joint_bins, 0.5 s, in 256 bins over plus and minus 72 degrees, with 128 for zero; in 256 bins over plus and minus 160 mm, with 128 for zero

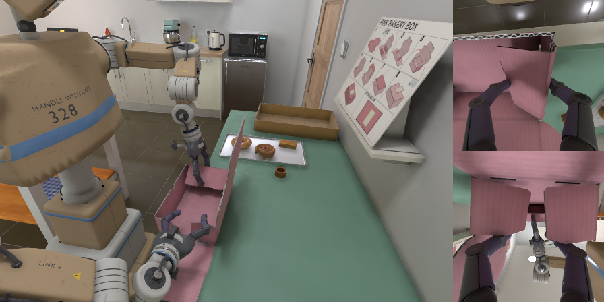R joints 64 39 -107 68 5 53 -32, 438 -114 82, 3 97 -23, -100 2 -1, 57, tips 0 -37 146, 0 36 147. L joints 91 9 -104 94 -72 -15 82, 426 96 64, 26 -4 -96, 4 100 -3, 60, tips 0 38 147, 0 -38 146. Torso joints 561. Base. Camera 605 -557 573, -14 84 -52, 98 18 2

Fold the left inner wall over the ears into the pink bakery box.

128 128 128 128 128 128 128 104 128 124 129 128 133 129 128 128 128 128 128 128 128 117 128 128 127 128 128 128 128 128 128 128
